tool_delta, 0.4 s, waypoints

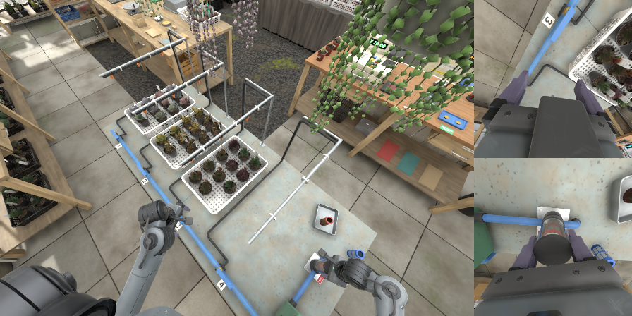R 393 877 -59, 0 100 0, 51 0 86, 59. L -236 752 117, 11 99 5, 35 -9 93, 94. Base. Camera 1002, 0 87 49, 100 0 0

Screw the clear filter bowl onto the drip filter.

R500500501500500500511 L500500500 B500500500
